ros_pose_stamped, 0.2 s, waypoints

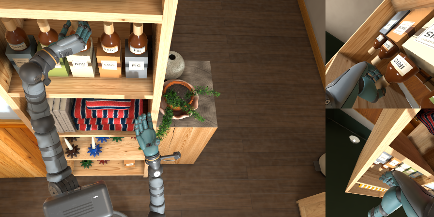R 419 68 1483, 0 0 100, 42 91 0, 90, tips 15 -6 124, 21 99 125, 4 99 125, -12 100 122, -28 99 105. L 425 441 1707, 72 69 6, -70 72 4, 26, tips 15 -28 124, 21 -70 125, 4 -69 126, -12 -64 122, -28 -65 109. Camera 92 -175 2478, 37 24 -90, 69 -72 9
right_pose: {position: {x: 0.4189, y: 0.0683, z: 1.4831}, orientation: {x: 0.001, y: -0.001, z: -0.217, w: 0.976}}
right_gripper: {position: 0.0898}
right_thumb: {thumb_x: 0.0148, thumb_y: -0.0057, thumb_z: 0.1240}
right_index: {index_x: 0.0214, index_y: 0.0987, index_z: 0.1254}
right_middle: {middle_x: 0.0039, middle_y: 0.0994, middle_z: 0.1251}
right_ring: {ring_x: -0.0124, ring_y: 0.0997, ring_z: 0.1217}
right_little: {little_x: -0.0282, little_y: 0.0993, little_z: 0.1048}
left_pose: {position: {x: 0.4252, y: 0.4415, z: 1.7073}, orientation: {x: -0.244, y: 0.641, z: 0.288, w: 0.668}}
left_gripper: {position: 0.0261}
left_thumb: {thumb_x: 0.0145, thumb_y: -0.0281, thumb_z: 0.1240}
left_index: {index_x: 0.0210, index_y: -0.0695, index_z: 0.1252}
left_middle: {middle_x: 0.0044, middle_y: -0.0689, middle_z: 0.1256}
left_ring: {ring_x: -0.0123, ring_y: -0.0637, ring_z: 0.1217}
left_little: {little_x: -0.0278, little_y: -0.0653, little_z: 0.1093}

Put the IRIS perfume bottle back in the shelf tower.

right_pose: {position: {x: 0.4191, y: 0.0682, z: 1.4831}, orientation: {x: -0.003, y: -0.004, z: -0.217, w: 0.976}}
right_gripper: {position: 0.0888}
right_thumb: {thumb_x: 0.0148, thumb_y: -0.0057, thumb_z: 0.1241}
right_middle: {middle_x: 0.0040, middle_y: 0.0989, middle_z: 0.1250}
right_ring: {ring_x: -0.0123, ring_y: 0.0999, ring_z: 0.1217}
left_pose: {position: {x: 0.4248, y: 0.4419, z: 1.6981}, orientation: {x: -0.243, y: 0.649, z: 0.294, w: 0.658}}
left_gripper: {position: 0.0113}
left_thumb: {thumb_x: 0.0159, thumb_y: -0.0520, thumb_z: 0.1160}
left_index: {index_x: 0.0202, index_y: -0.0551, index_z: 0.1211}
left_middle: {middle_x: 0.0046, middle_y: -0.0609, middle_z: 0.1231}
left_ring: {ring_x: -0.0122, ring_y: -0.0645, ring_z: 0.1217}
left_little: {little_x: -0.0277, little_y: -0.0652, little_z: 0.1093}
